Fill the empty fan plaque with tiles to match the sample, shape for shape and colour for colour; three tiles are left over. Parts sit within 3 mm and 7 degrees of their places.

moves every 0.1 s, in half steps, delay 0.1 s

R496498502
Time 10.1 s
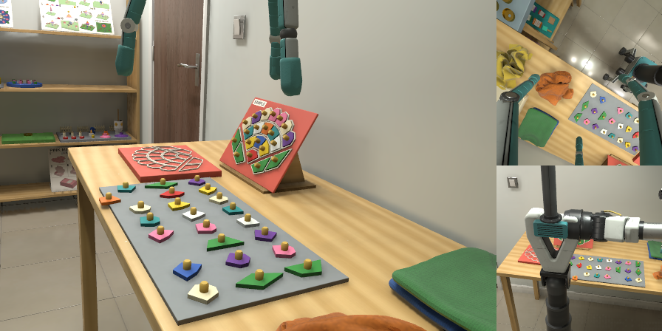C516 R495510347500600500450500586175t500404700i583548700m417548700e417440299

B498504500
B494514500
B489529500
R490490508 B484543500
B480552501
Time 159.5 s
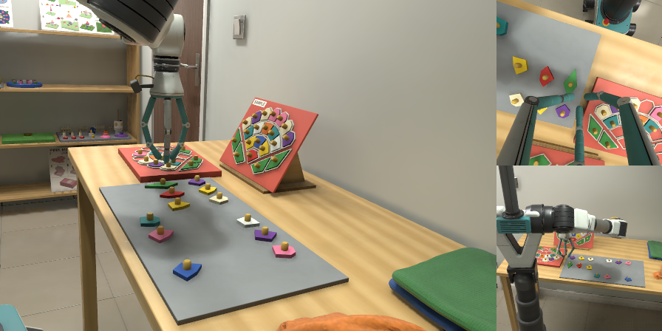C516 R453572498500600500475500597022t500483700i515509699m485509699e457490407

R496534478
R498518494
hold
hold
hold
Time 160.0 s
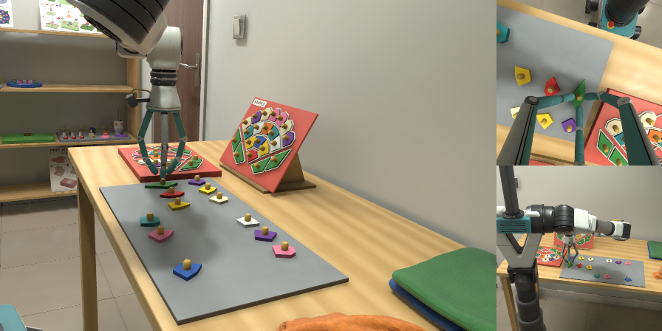C516 R453578492500600500475500597022t500483700i515509699m485509699e455490402

R498504500
R498510500
R498520500502500498500
R498524502
R498522502
R498516502500500500500
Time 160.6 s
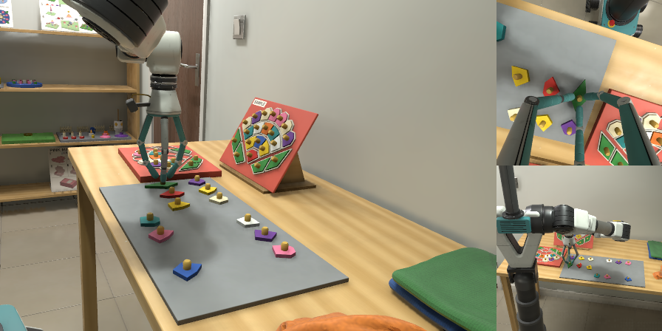C516 R453581492500600500475500597022t500483700i515509699m485509699e454491402

hold
hold
hold
Rt500503500i498499500m501499500
Rt500505500i497497500m503498500
Rt500505500
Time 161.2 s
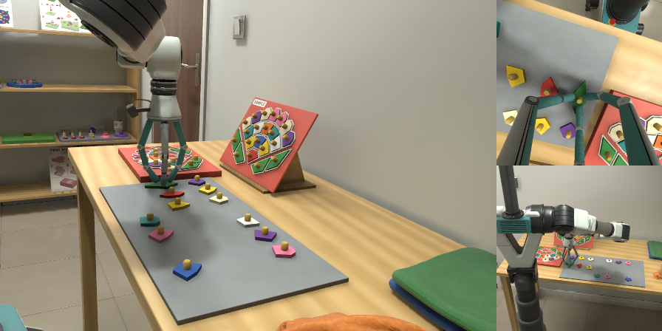C516 R453583492500600500475500597022t500483700i515509699m485509699e454492403

Rt500505500i497498500m503498500
Rt500505500i496498500m503498500
Rt500505500m503498501
Rt500501500i501500500m503498500
R498492500t500503499i497498499
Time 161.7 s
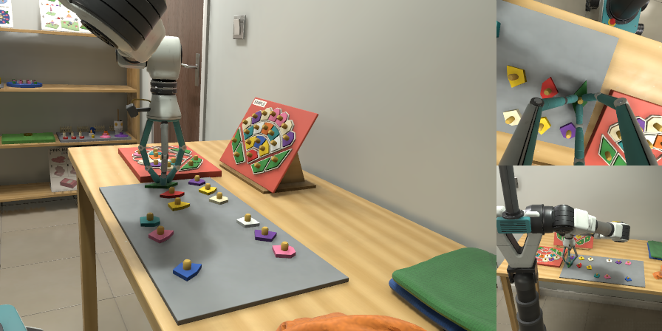C516 R453583492500600500475500597011t500490700i511507700m489506700e454492403

R498484500t500507497i491495496m507496496
R498470500t500509497i488493496m509495496
R496460500t500508497i489494496
R496462500
R498470500i490494496
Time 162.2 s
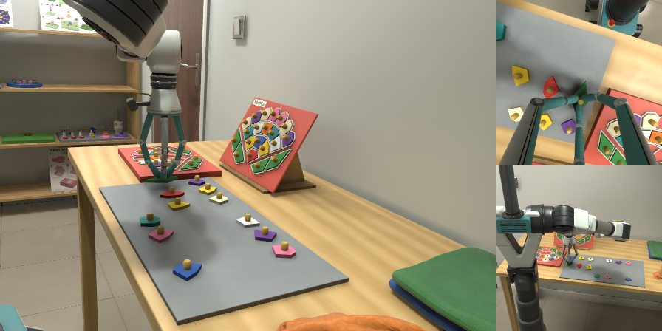C516 R453579492500600500475500597008t500492699i510506699m490506699e454491402

Rm509495496
hold
hold
hold
R496484502500504500500
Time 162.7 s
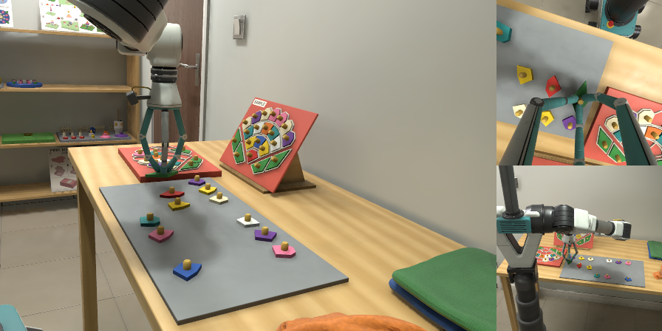C516 R453577492500600500475500597008t500492699i510506699m490506699e455490402

R494472510500510500500e508488506
R491460536500516500500
R487460566500522500500
R484466602500526500500
R481476624498530500500
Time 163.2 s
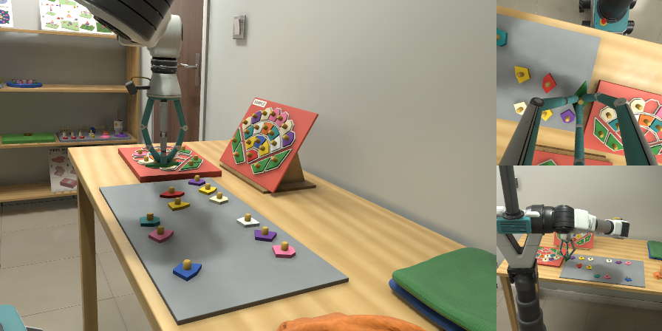C516 R452571498500600500484500599008t500492699i510506699m490506699e456489406

R477484639498530500500
R475490645500530500500
R475494645500530500500
R475496645502530498500i489493496m510496497
R475498645502530498500e477514639
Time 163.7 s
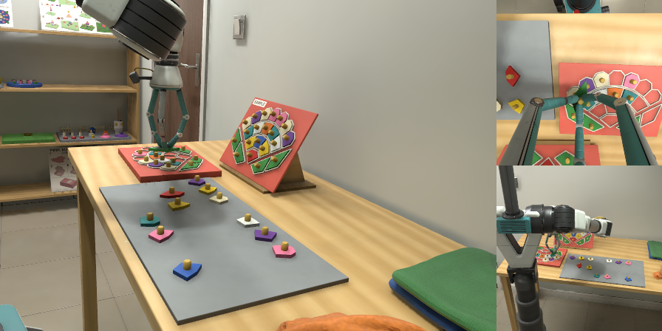C516 R448569526499600499505501600008t500492699i510506699m491506699e457497433

R475498645502528498500
R477498644502528498500m510495496
R477498644502528498500i488494495m510494496
R477502644502528498500t500509497i486493495m511493495
R475508641502526500500i485492494m512492495
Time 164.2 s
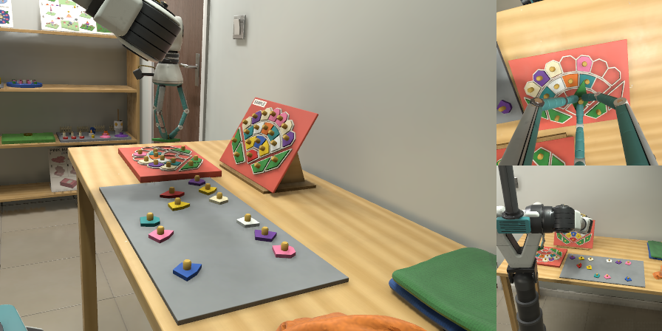C516 R444569556500600500525500597008t500492699i511506699m491507699e450499461

R478518620502520500500t500510497
R482524596502514498500
R487528558i485493494
R493524530
R498516508
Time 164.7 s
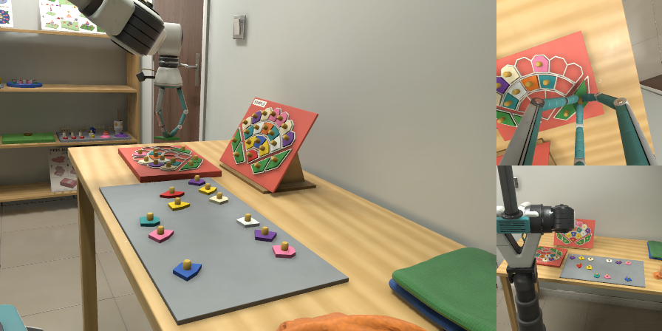C516 R440573577500600499537501593008t500492699i510506699m491506699e438497484

hold
R498502500
hold
hold
R496498500
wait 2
R496502500500504500500
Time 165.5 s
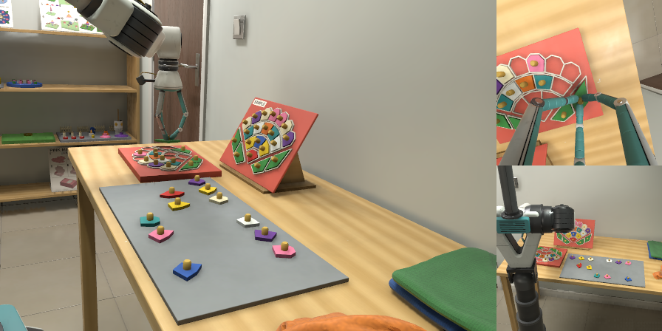C516 R441575577500600500537500593008t500492699i510506699m491506699e437498485

R496506500500508500500
R496510500500510500500
R496510500500512500500
R498514498
R498516498500506500500
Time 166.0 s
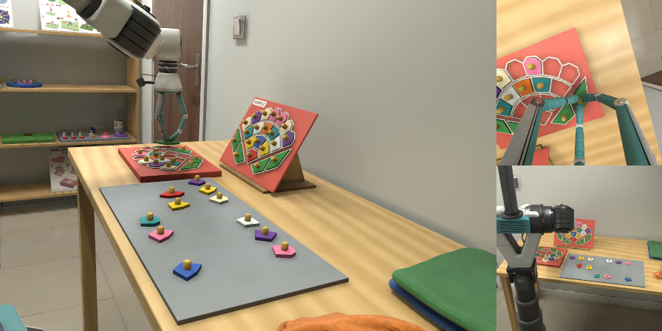C516 R440577577500600500542500591008t500492699i510506699m491506699e436499485

R498516498500504500500
R498512500
R498510500
R498508500
hold
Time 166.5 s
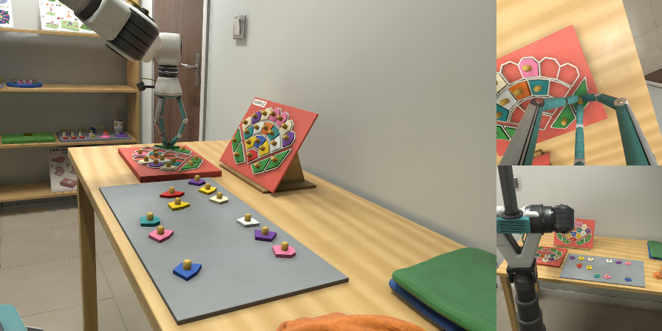C516 R440580577500600500544500590008t500492699i510506699m491506699e435500485

R496502500
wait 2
R498500500
Rt500507498i488495496m510494496
Rt500502499i496498499m503498499
Rt500499500i501500500m499500500
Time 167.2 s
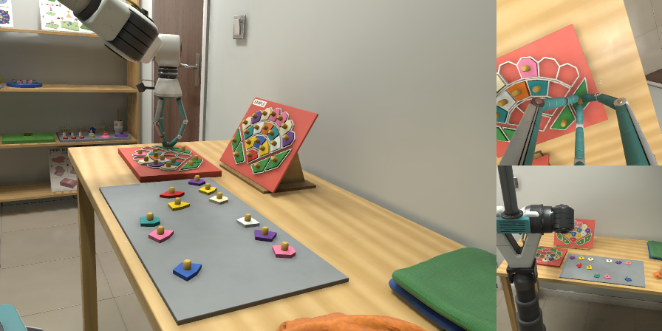C516 R440581577500600500544500590009t500491699i511506699m490507699e435500485

Rt500499500i501501500m499501500
Rt500498500i502501500m498501500
Rt500497500i502501500m498501500
Rt500492500i505503500m495503500
Rt500491500i506504500m494503500
Rt500491500i506504500m494503500
Rt500496501i505503501m495502501
R498496500t500501500i504502501m496501501
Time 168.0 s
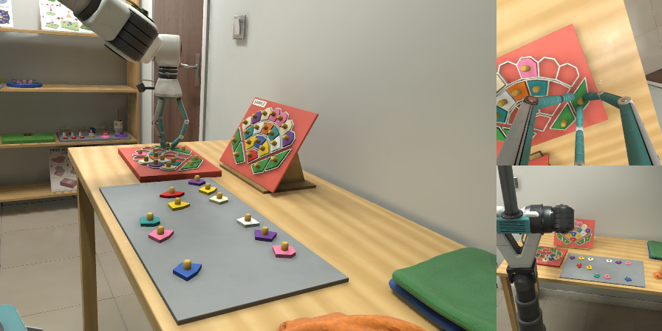C516 R440581577500600500544500590025t500481699i516510699m484510699e435500485

R498484500500498500500e508488502
R498470496498496500500
R502450478500492500500i498499500m501499500
R507440454500490500500i496497500m503498500
R514442420500488500500m504498500
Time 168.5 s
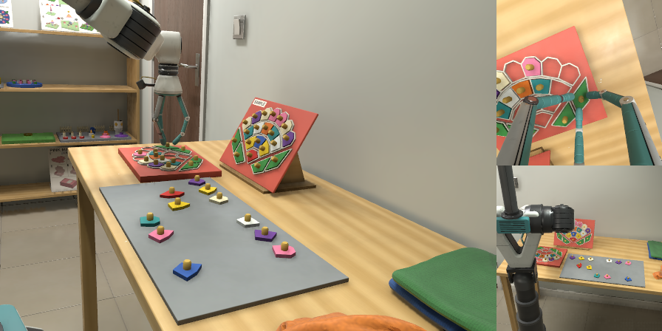C516 R440578576500600500542500591029t500482699i520511700m481511700e437499484

R520454392500488500500i497498500
R523472371498486500500
R525484363498486500500e555504371
R525492361498486500500e549498369
R525496361498488500500
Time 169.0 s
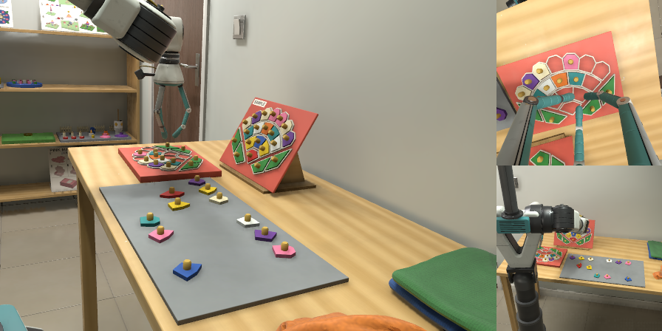C516 R445569556500600501534499594023t500482699i515508700m485509700e448500463

R525496359498488502500
R525498359498488502500
R525498361498486500500
R525498361498486500500
R525498361498486500500
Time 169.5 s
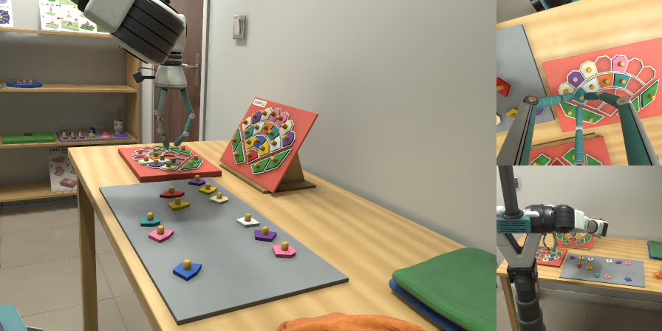C516 R451569527500600500525500597023t500482699i515508699m485509700e456498435

R525498359498488500500
R525498361498488500500
R525500361500488500500
R525508363500488500500
R525518367498488500500
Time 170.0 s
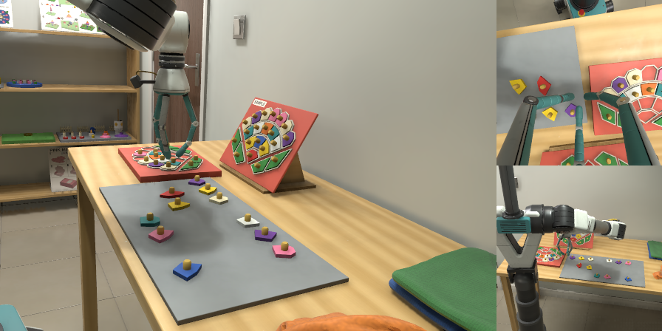C516 R457569499501600500517500599022t500482699i515508699m485509700e456492408

R520532390498490500500
R514542420e483466432
R507542454
R502534478
R498520494
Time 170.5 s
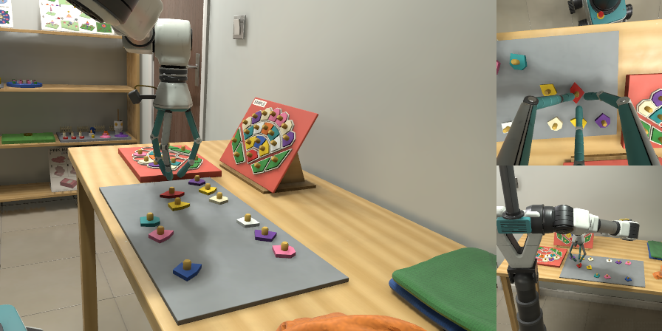C516 R461576478500600500511500599022t500482699i515508699m485509700e452484389

R498508498500500500500
hold
hold
hold
R498502502
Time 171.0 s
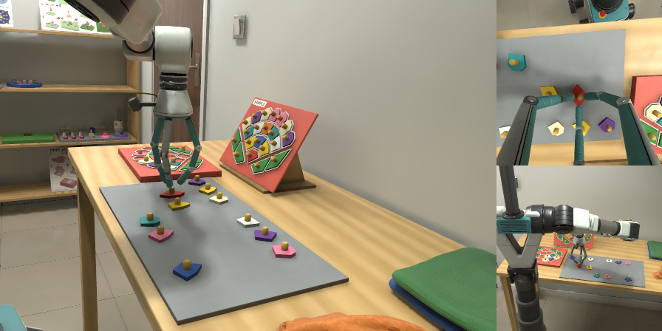C516 R461579477500600500510500599022t500482699i515508699m485509700e452484389

R498508502
R496518502
R496524502
R496522500
R498514500
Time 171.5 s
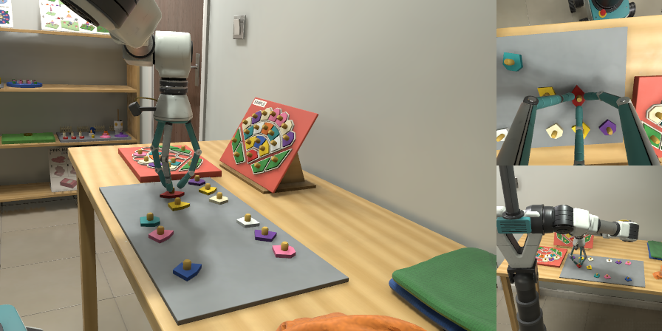C516 R461581477500600500510500599022t500482699i515508699m485509700e451485389

R498506500
hold
hold
Rt500502500i497499500m503499500
Rt500504500i496498500m504498500
Rt500504500i496498500m504498500
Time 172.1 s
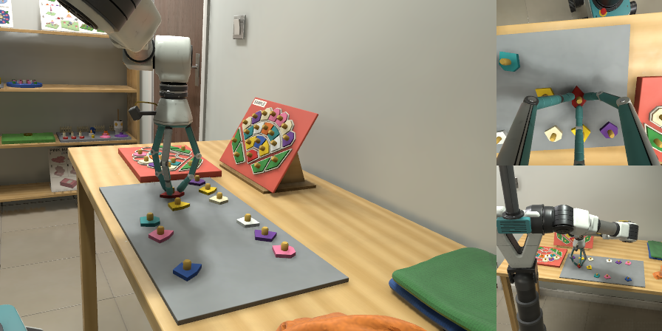C516 R461583477500600500511500599020t500483699i514508700m486508700e451486390

Rt500504500i496497500m504497500
Rt500504500i496497500m504497500
Rt500504500i496497500m504497500
Rt500501500i498499499m502499499
R498490500t500504498i493496497m507496497
R498482500t500509496i488493494m512493494
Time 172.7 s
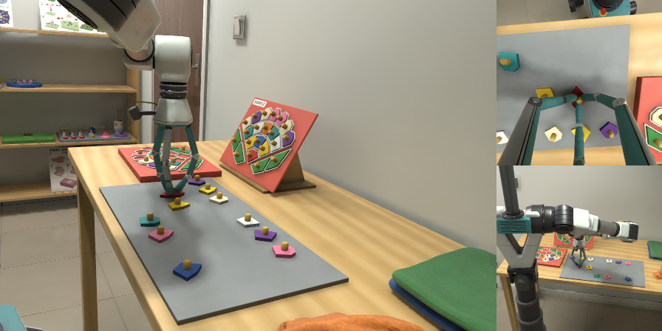C516 R461583477500600500511500599010t500488700i510505700m490505700e451486390

R498468500t500511496i486492494m514492494
R498460500
R498464500
R496472500
hold
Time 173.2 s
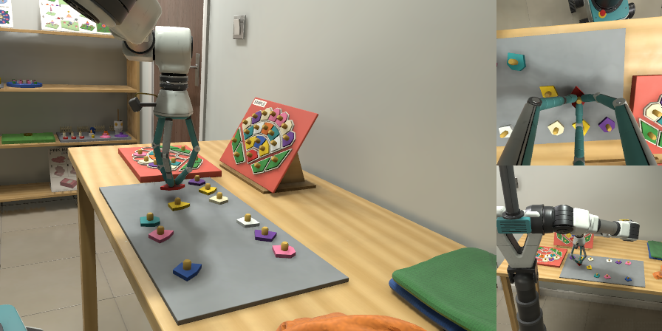C516 R461578477500600500511500599008t500489699i509505699m491505699e452484389

hold
hold
hold
R498488502500506500500
R498480504500514500500
R498470516500528500500
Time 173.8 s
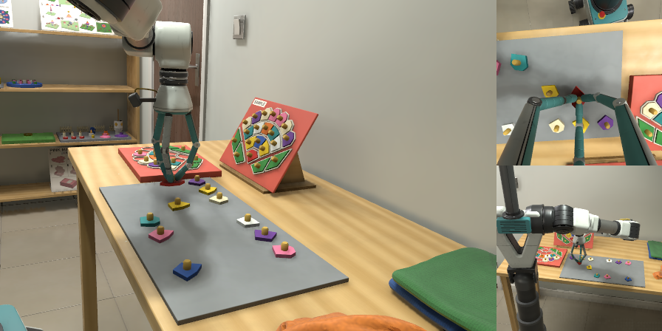C516 R461576477500600500511500599008t500489699i509505699m491505699e452484389

R495466532500538500500
R493466554500546500500
R493472570500548500500
R494480580500550500500
R494486586500550500500
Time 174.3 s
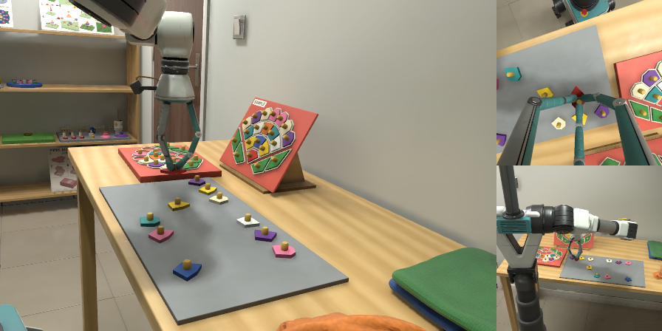C516 R461571484500600500535500594008t500489699i509505699m491505699e453486394

R494490588500550500500
R494494588500550500500
R494494588500550500500
R492496588502550498500
R492498586502550498500e502526580
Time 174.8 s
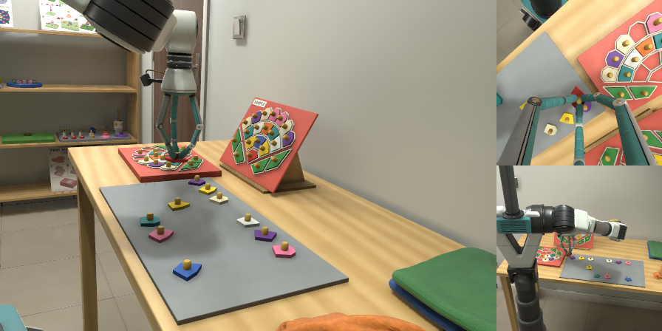C516 R460569502499600500566501576008t500489699i509505699m491505699e455494411

R492498586502550498500
R494498586500550498500
R494496588500548500500
R494498588500548500500
R494498586502550500500
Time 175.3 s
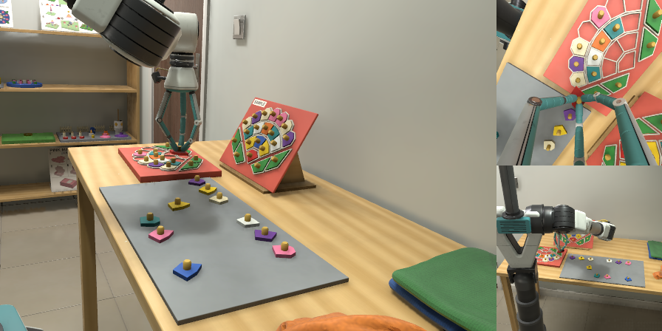C516 R459569520500600500588500548008t500489699i509505699m492505699e455500428

R494498586502550498500
R492498586502550498500
R492500588500550498500
R492502588500550500500
R494506586500546500500
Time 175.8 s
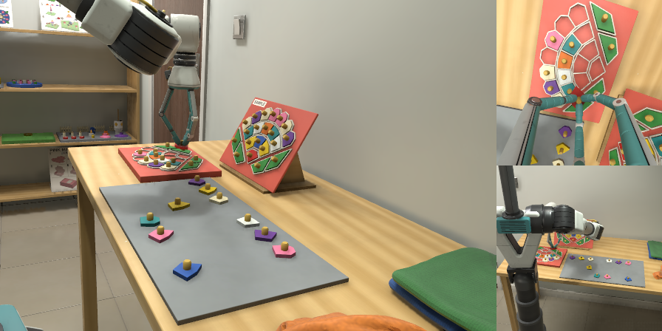C516 R458569537500600500599500515008t500489699i509505699m492505699e451504446

R494512582502542498500
R493520568502532498500
R495524552502524498500
R497524530
R496518514
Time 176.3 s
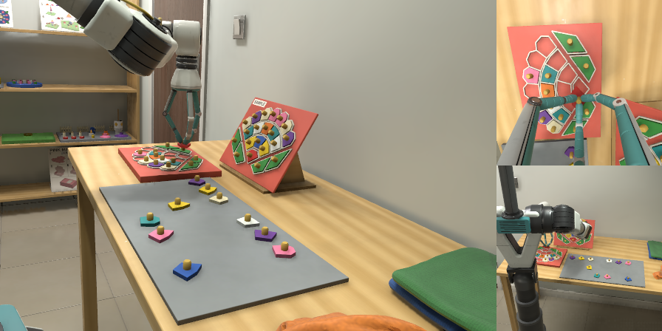C516 R457572553500600500599500488008t500489699i509505699m492505699e445505462

Re500498504
R496504500
Ri487491495
hold
hold
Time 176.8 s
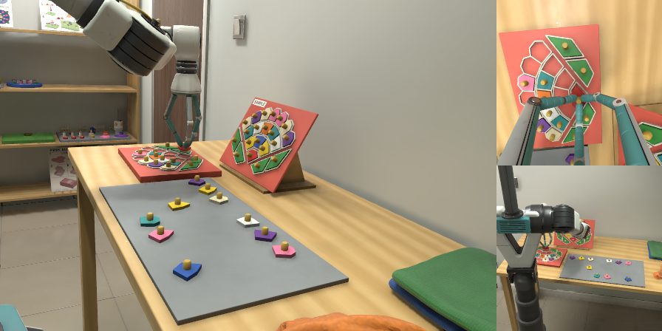C516 R457575554500600501599500485008t500489699i509505699m492505699e445506463

R498502500
R498508500
R498516500498502500500
R496520500
R496520500
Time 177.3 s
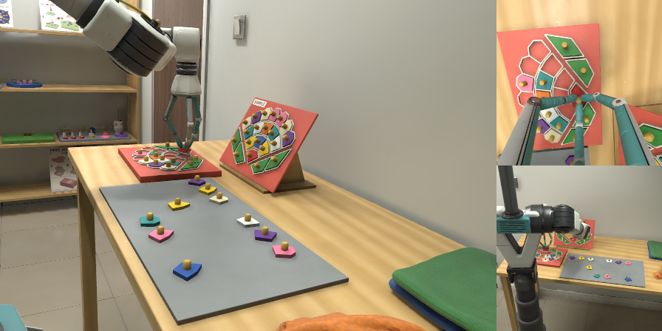C516 R457576554500600501599500485008t500489699i509505699m492505699e444506463

R498518500
R498512500
R498510500
R498506500
R498504500
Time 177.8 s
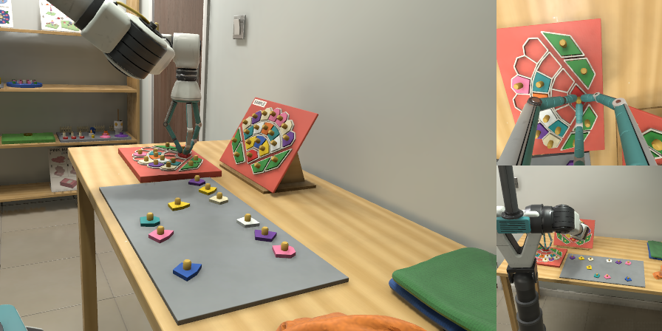C516 R457580554500600500599500484008t500489699i509505699m492505699e443507464

hold
hold
hold
Rt500505498i493496497m506496497
Rt500499500i500500501m500500501
Ri501500500m499500500
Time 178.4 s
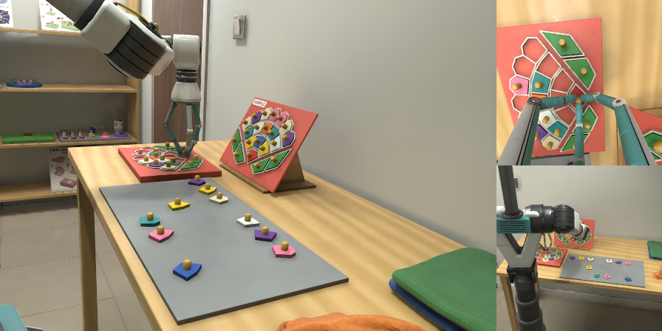C516 R457581555500600500599500484008t500489699i509505699m491505699e443507464

Rt500499500i502501500m499501500
Rt500498500i502501500m498501500
Rt500497500i503502500m498502500
Rt500496500i504502500m496502500
Rt500499500i504502500m496502500
Ri503502500m497502500
Rm499501500
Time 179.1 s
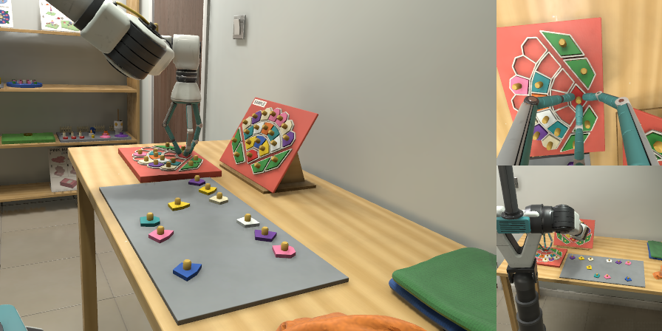C516 R457581554500600500599500484019t500483699i513507699m487507699e443507464

R498494500500496500500i502501500
R498486500500490500500
R498472496500480500500
R500458490500468500500t500499500m499500500
R506450476500458500500
